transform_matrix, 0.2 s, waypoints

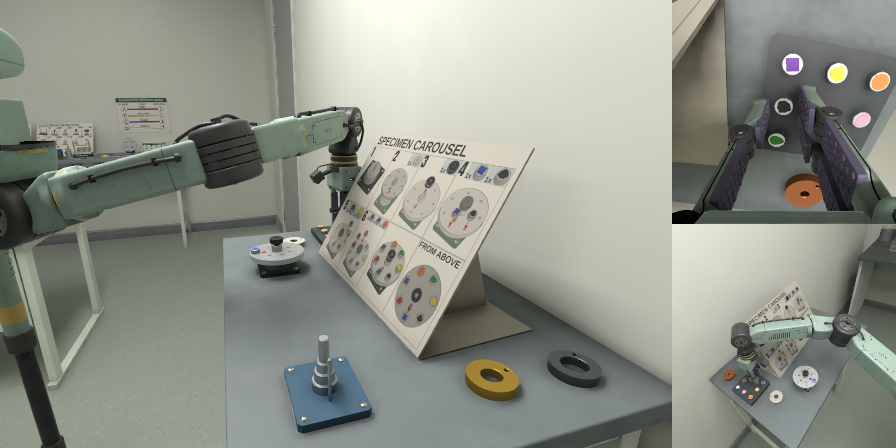R 825 127 45, -1 1 -100, -19 98 1, 27. Base. Camera 548 -728 308, 28 92 -28, 96 -29 -1
matrix: -0.983 -0.185 -0.008 0.825 -0.185 0.983 0.008 0.127 0.006 0.010 -1.000 0.045; gripper: 0.027
base: 0.000 0.000 0.000

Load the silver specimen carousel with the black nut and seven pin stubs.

matrix: -0.983 -0.185 0.000 0.826 -0.185 0.983 0.005 0.127 -0.001 0.005 -1.000 0.032
